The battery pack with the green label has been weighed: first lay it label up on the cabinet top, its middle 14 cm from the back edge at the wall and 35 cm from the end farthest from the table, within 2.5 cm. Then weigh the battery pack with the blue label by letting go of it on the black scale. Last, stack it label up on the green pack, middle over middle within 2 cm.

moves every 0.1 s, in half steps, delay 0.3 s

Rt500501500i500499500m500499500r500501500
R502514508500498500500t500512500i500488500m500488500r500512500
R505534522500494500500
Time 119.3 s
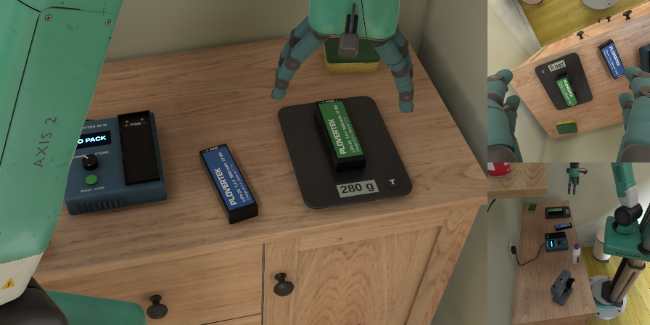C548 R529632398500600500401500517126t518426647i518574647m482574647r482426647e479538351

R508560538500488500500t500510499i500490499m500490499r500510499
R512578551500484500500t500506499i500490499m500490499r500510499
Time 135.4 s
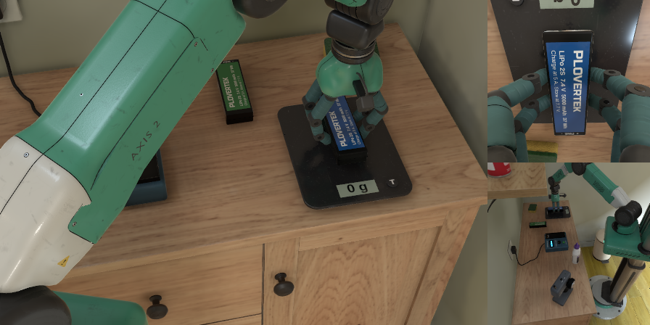C548 R537687434500600500402500482039t518473646i518528646m482528646r482472646e499580386

R502520502
R500522500
R500514500
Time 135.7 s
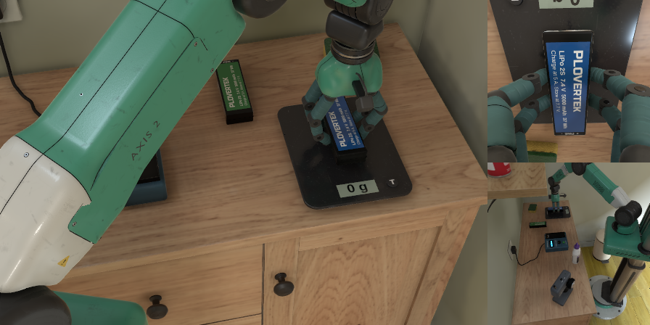C548 R537687434500600500402500482039t518473646i518528646m482528646r482472646e499580387

R500506500
hold
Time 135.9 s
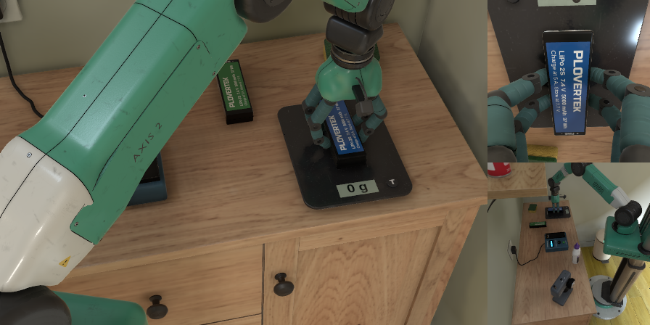C548 R538690434500600500402500482039t518473646i518528646m482528646r482472646e500582387

hold
hold
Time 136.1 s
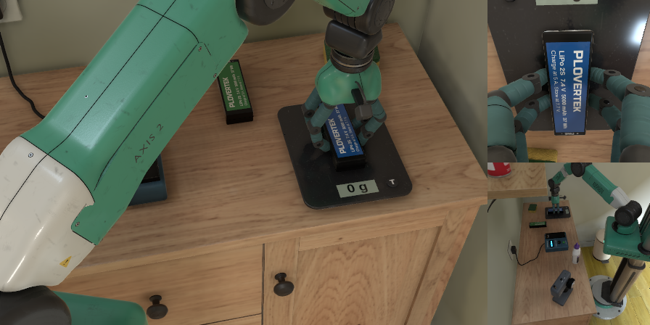C548 R538691434500600500402500482039t518473646i518528646m482528646r482472646e500583387

R500500500t500515496i500477493m500476493r500523493
Rt500500499i500499500m500499500r500501500
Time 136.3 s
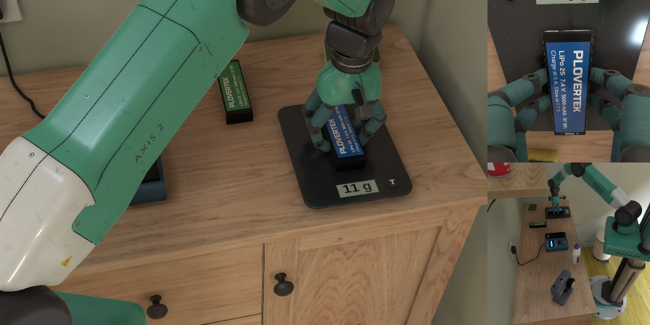C548 R538691435500600500402500482039t518473646i518528646m482528646r482472646e500583387

Rt500498500i500502500m500502500r500498500
Rt500497500i500504500m500504500r500497500
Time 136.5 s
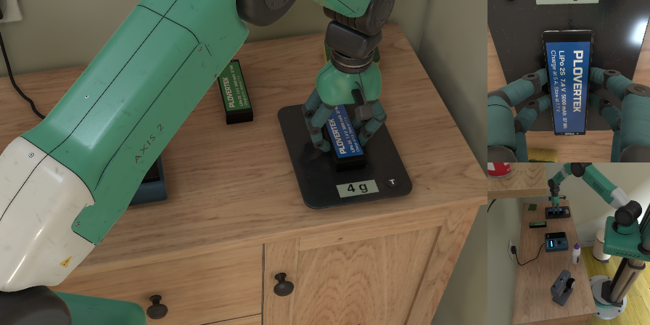C548 R538691435500600500402500482040t518472646i518528646m482528646r482472646e500583387

Rt500491500i500510500m500510500r500491500
Rt500489500i500510500m500510500r500490500
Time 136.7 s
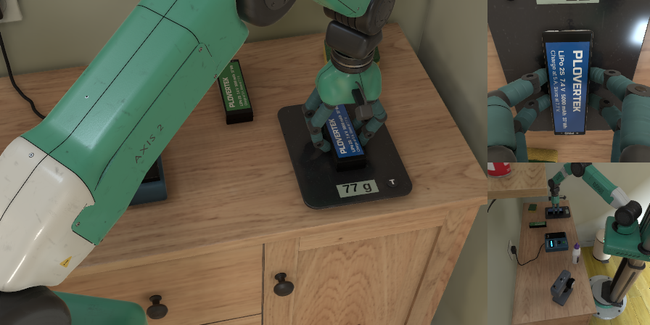C548 R538691435500600500402500482044t518470646i518530646m482530647r482470647e500583387

Rt500493500i500506500m500506500r500493500
Rt500498500
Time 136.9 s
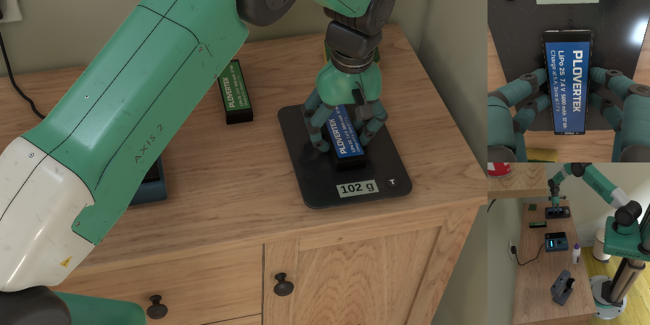C548 R538691435500600500402500482050t518467646i518533646m482533647r482467647e500583387

hold
hold
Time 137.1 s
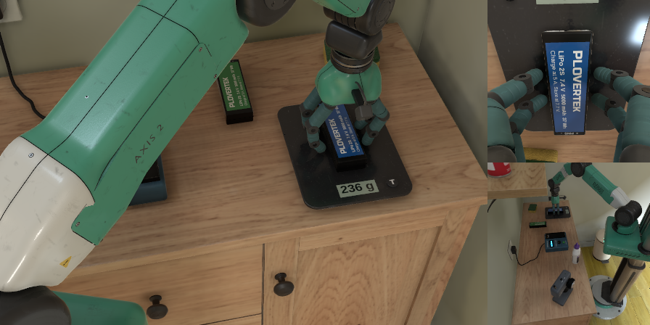C548 R538691435500600500402500482062t518461646i518539646m482538647r482462647e500583387

hold
hold
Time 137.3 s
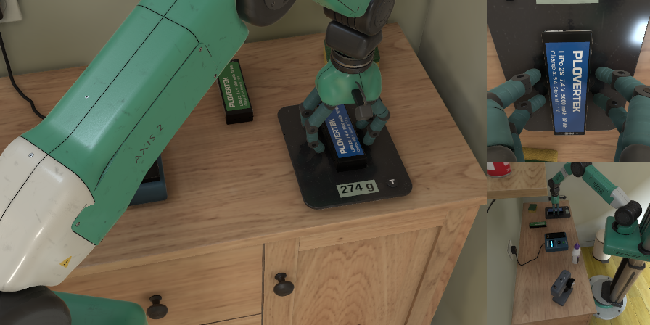C548 R538691435500600500402500482063t518460646i518539646m482539647r482461647e500583387

hold
hold
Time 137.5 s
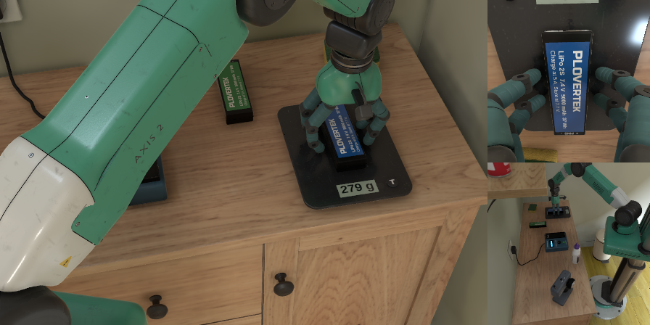C548 R538691435500600500402500482063t518460646i518539646m482539647r482461647e500583387

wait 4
Rt500505500i500495500m500495500r500505500
hold
Rt500505500i500495500m500495500r500505500
Rt500505500i500495500m500495500r500505500
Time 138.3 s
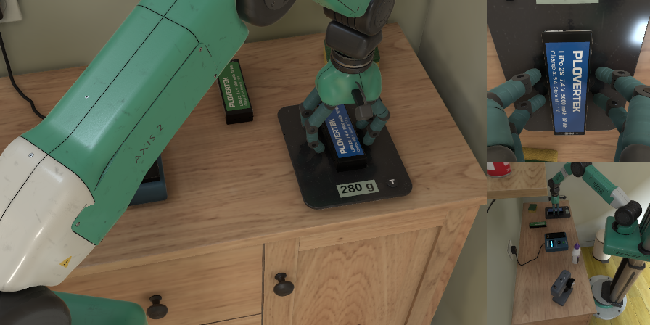C548 R538691435500600500402500482063t518461646i518539646m482539647r482461647e500583387

Ri500495500m500495500r500505500
Rt500504500i500495500m500495500r500505500
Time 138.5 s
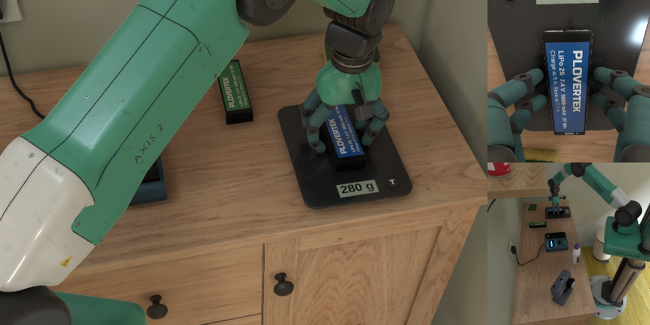C548 R538691435500600500402500482055t518465646i518535646m482535647r482465647e500583387

Rt500504500i500495500m500494500r500505500
Rt500504500i500495500m500494500r500505500
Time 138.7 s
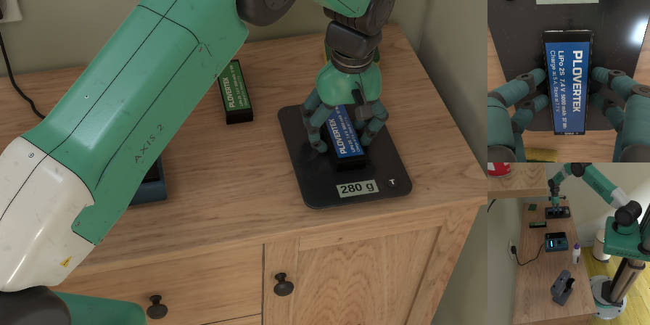C548 R538691435500600500402500482049t518467646i518533646m482533647r482467647e500583387

Rt500505499i500492498m500492498r500508498
Rt500516495i500476492m500475491r500525492
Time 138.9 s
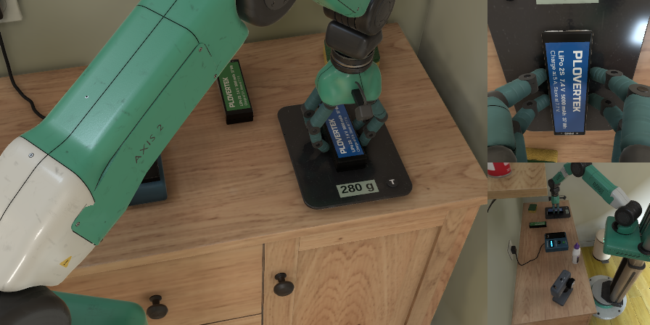C548 R538691435500600500402500482045t518469646i518530647m482530647r482469647e500583387

Rt500527490i500461483m500461482r500539483
R500500500t500530488i500458480m500457479r500543479
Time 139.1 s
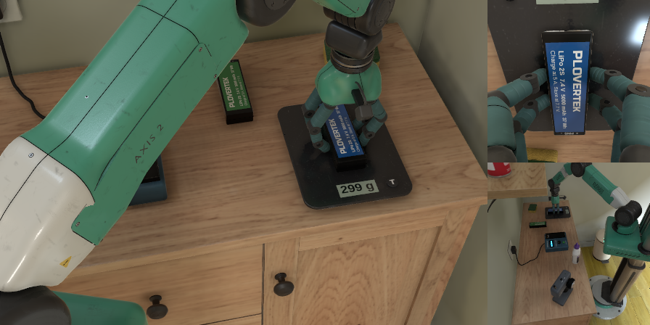C548 R538691435500600500402500482043t518470647i518530647m482529647r482470647e500583387

hold
hold
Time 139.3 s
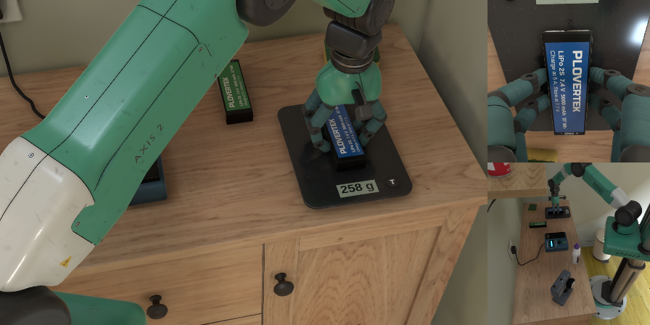C548 R538691435500600500402500482041t518471646i518528646m482528646r482471646e500583387

R498482502r500542480
R494464504
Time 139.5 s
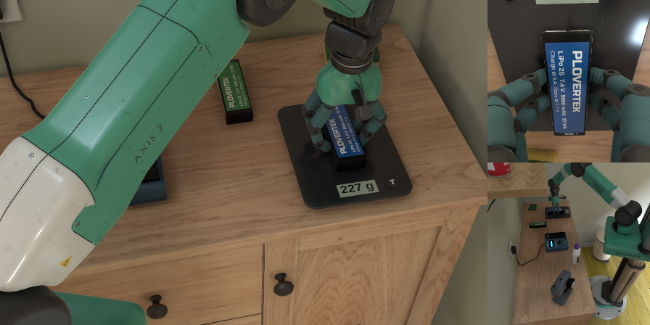C548 R538691434500600500402500482040t518472646i518528646m482528646r482472646e500583388

R477448517
R456446530
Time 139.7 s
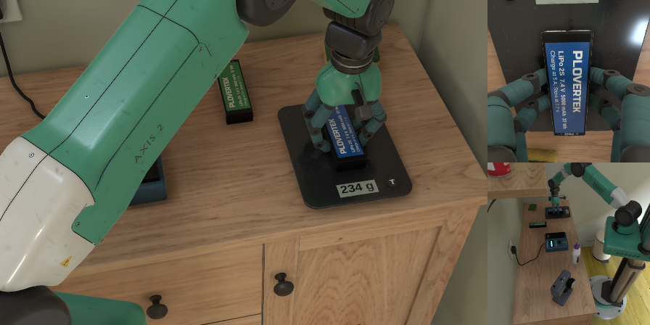C548 R538691434500600500402500482040t518472646i518528646m482528646r482472646e500582387

R436462545
R421482554
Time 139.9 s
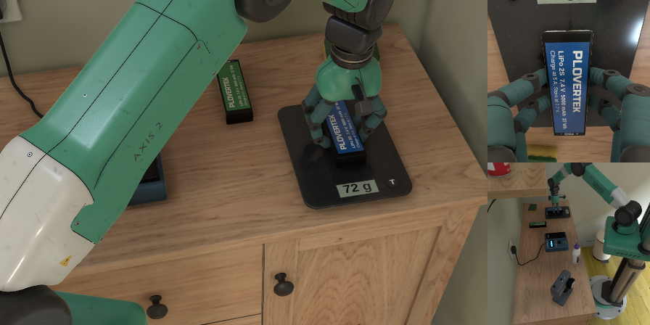C548 R537687435500600500402500482040t518472646i518528646m482528646r482472646e498579387

R415498558
R413500560
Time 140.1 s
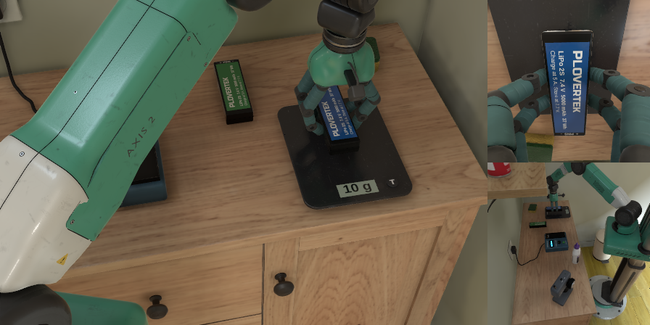C548 R531681439500600500402500482040t518472646i518528646m482528646r482472646e493577389

R413498560
R417498558
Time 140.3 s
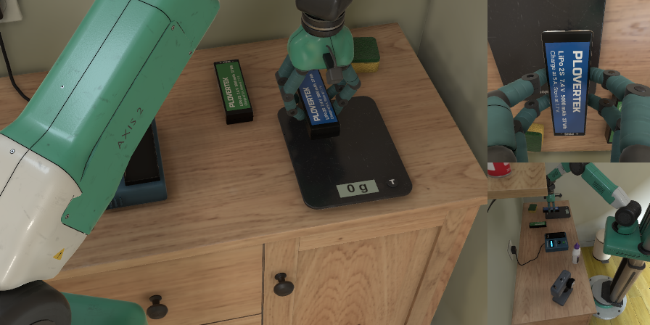C548 R525681443500600500402500482040t518472646i518528646m482528646r482472646e491577390

R419502556
R425506552
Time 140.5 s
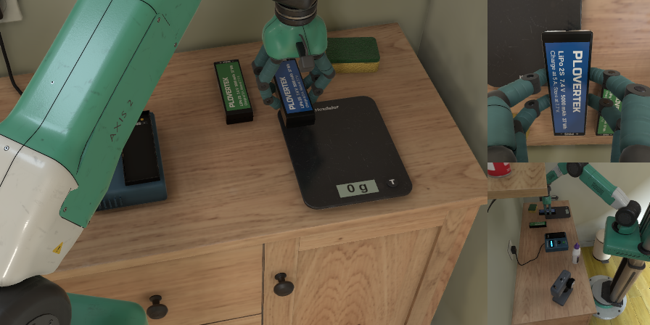C548 R514681451500600500402500482040t518472646i518528646m482528646r482472646e483578396

R442516541
R465522526
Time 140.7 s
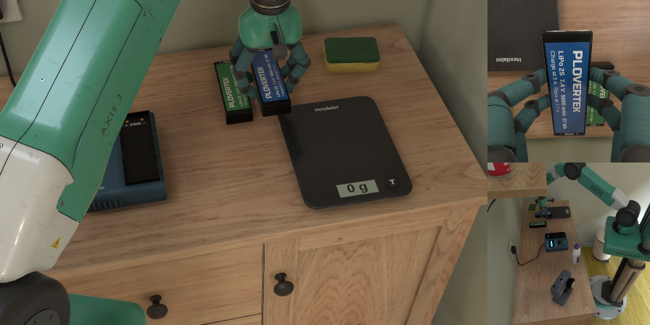C548 R505681458500600500402500482040t518472646i518528646m482528646r482472646e478580399

R483518511
hold
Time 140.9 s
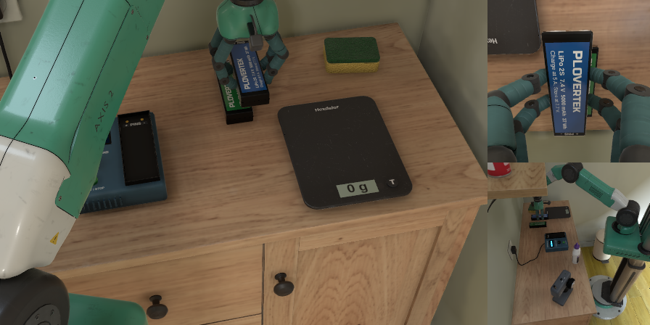C548 R499681462500600500402500482040t518472646i518528646m482528646r482472646e476581401

hold
hold
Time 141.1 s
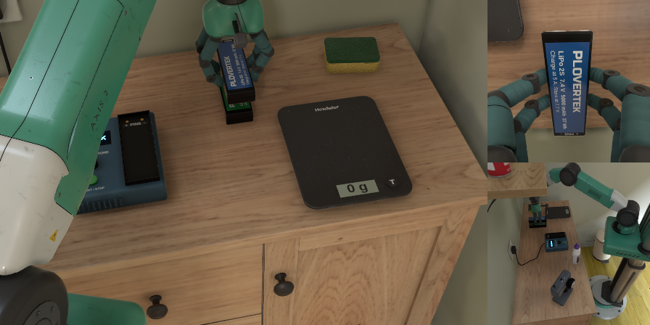C548 R495685465500600500402500482040t518472646i518528646m482528646r482472646e473585403

hold
hold
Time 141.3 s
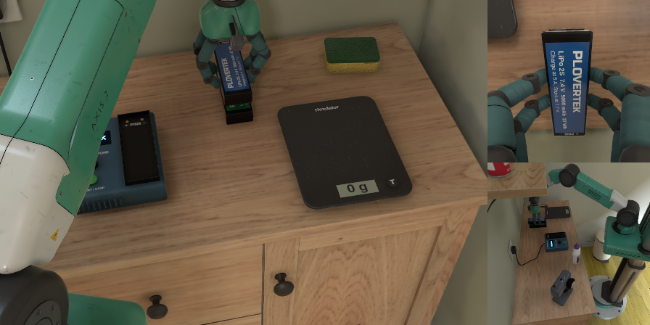C548 R494685466500600500402500482040t518472646i518528646m482528646r482472646e473585403

hold
R502498498
hold
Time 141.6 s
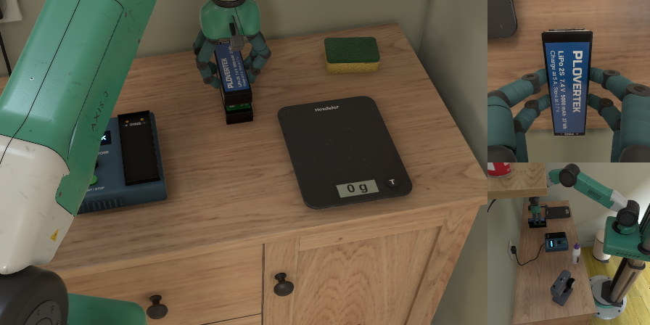C548 R494685465500600500402500482040t518472646i518528646m482528646r482472646e473585403

hold
hold
R500510500
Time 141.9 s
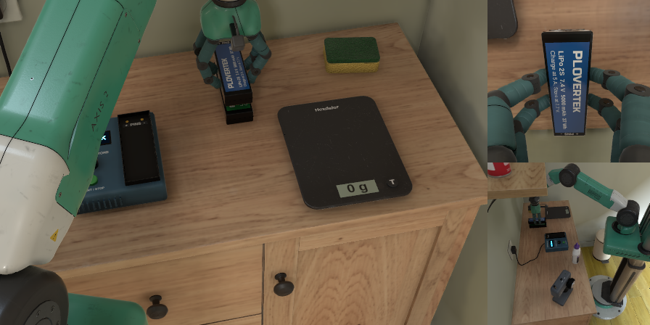C548 R495685465500600500402500482040t518472646i518528646m482528646r482472646e473585403

R500522500
R500524500
R498516502
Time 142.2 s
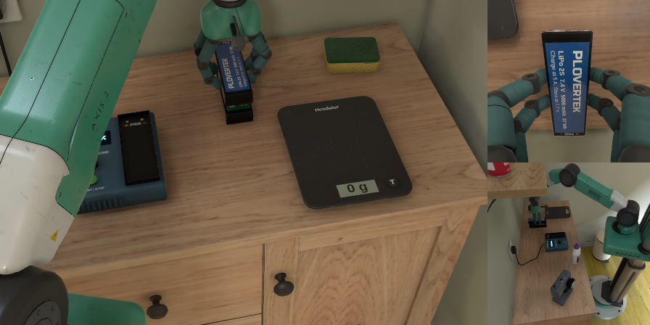C548 R495686465500600500402500482040t518472646i518528646m482528646r482472646e473585403

hold
R500500500
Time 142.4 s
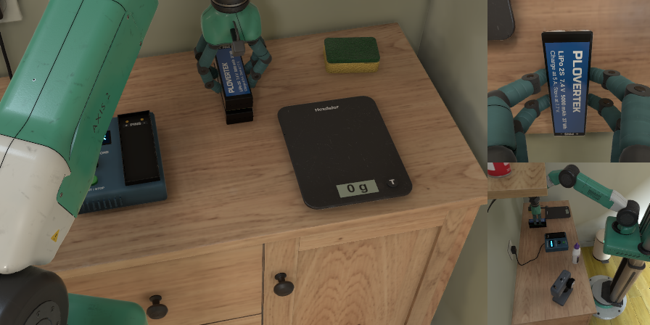C548 R495689465500600500402500482040t518472646i518528646m482528646r482472646e474587404

hold
hold
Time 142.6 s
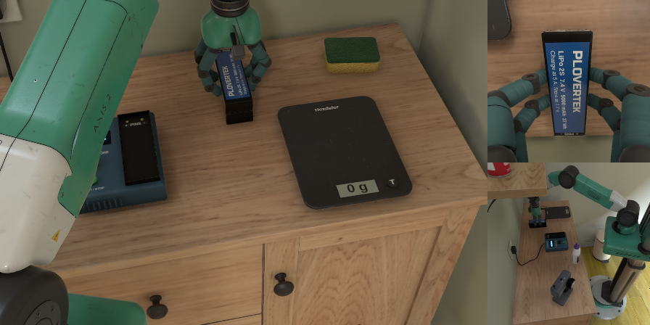C548 R495690465500600500402500482040t518472646i518528646m482528646r482472646e474588404

R500500500t500515496i500477493m500477493r500523493
R500498500t500501500i500499500m500499500r500501500
R500496500t500498500i500502500m500502500r500498500
R500492500t500496500i500504500m500504500r500496500
R500478500t500490500i500510500m500511500r500490500
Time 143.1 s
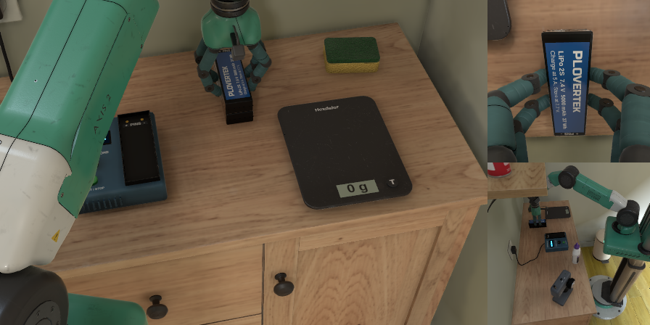C548 R495689465500600500402500482041t518471646i518529646m482528647r482471646e474588404

R498462498t500477500i500522500m500523500r500478500
R498444494t500481500i500520500
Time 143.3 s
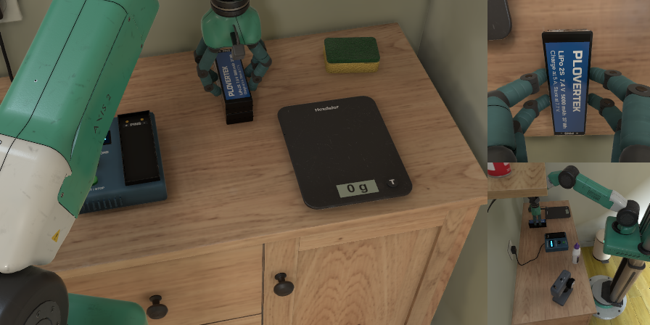C548 R495689465500600500402500482046t518469646i518531646m482531647r482469647e473587404

R495432486
R488428463t500497500m500504499
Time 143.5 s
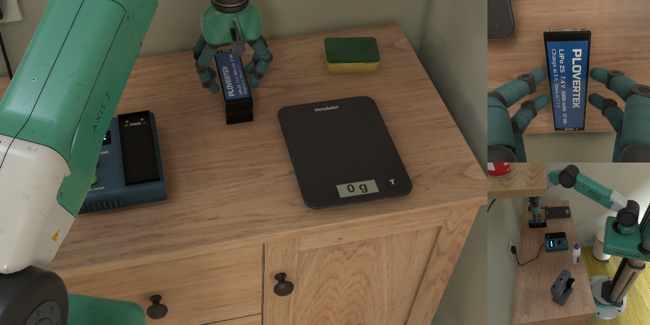C548 R495686465500600500402500482057t518463646i518536647m482536647r482464647e473587404

R479432441
R476442427
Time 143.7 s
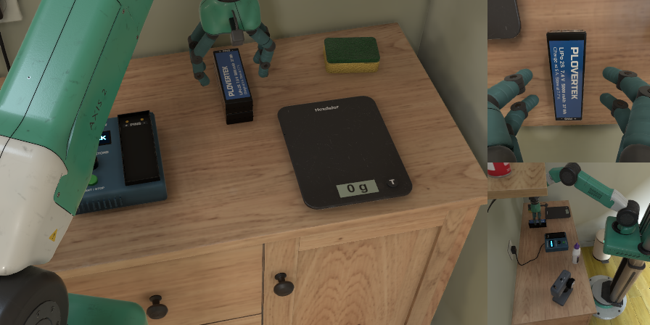C548 R494678464500600500402500482087t518448646i518551647m482552647r482449647e472580401

R476452427
R481464437
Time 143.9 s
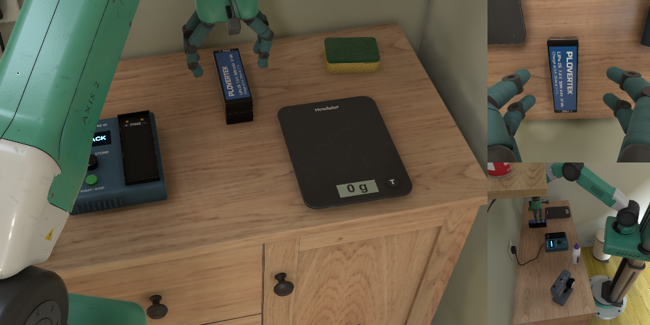C548 R492671458500600500402500482089t518447646i518553646m482553646r482447647e471571396

R484474453
R491486474
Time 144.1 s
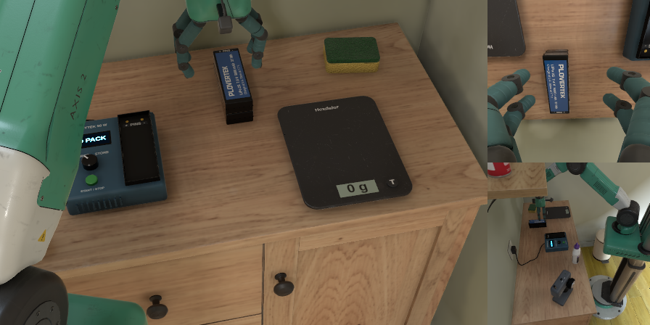C548 R490667452500600500402500482090t518447646i518553646m482553646r482447647e470566393

hold
hold
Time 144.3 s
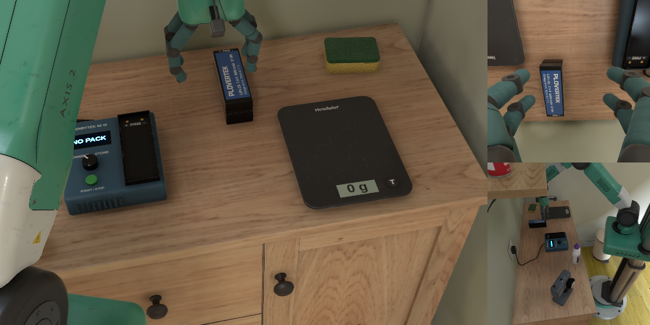C548 R488663445500600500402500482090t518447646i518553646m482553646r482447647e467557386

hold
hold
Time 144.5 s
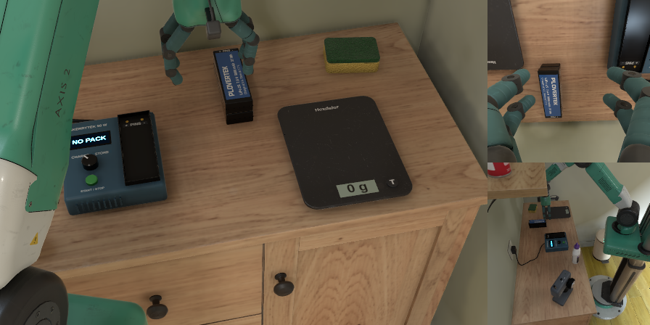C548 R487662444500600500402500482090t518447646i518553646m482553646r482447647e467556385

hold
hold
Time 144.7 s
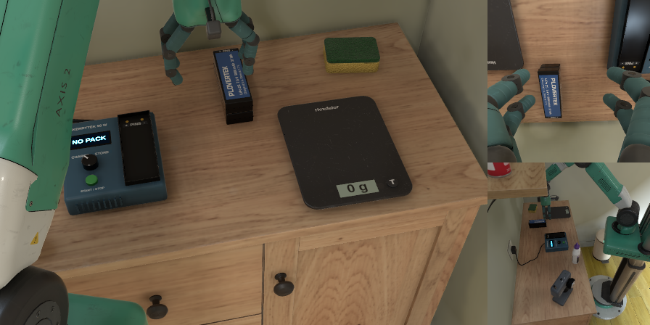C548 R487662444500600500402500482090t518447646i518553646m482553646r482447647e467556385

hold
hold
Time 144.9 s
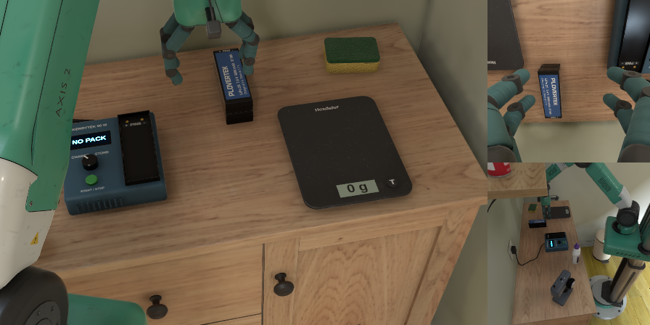C548 R487662444500600500402500482090t518447646i518553646m482553646r482447647e467556386

hold
hold
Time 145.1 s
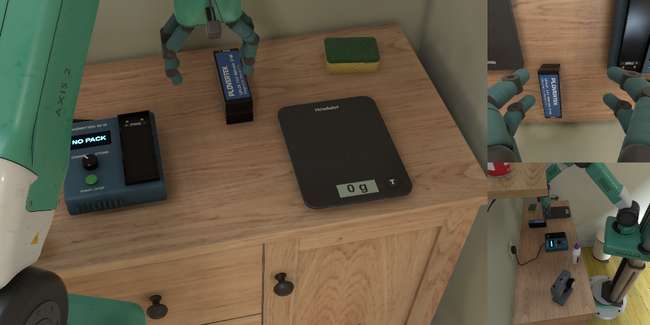C548 R487662444500600500402500482090t518447646i518553646m482553646r482447647e467556386

hold
hold
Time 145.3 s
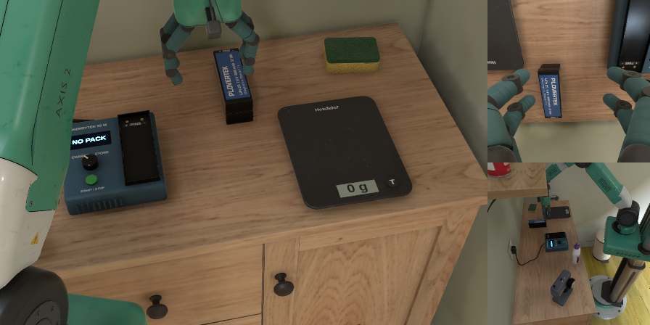C548 R487662444500600500402500482090t518447646i518553646m482553646r482447647e467556386

done
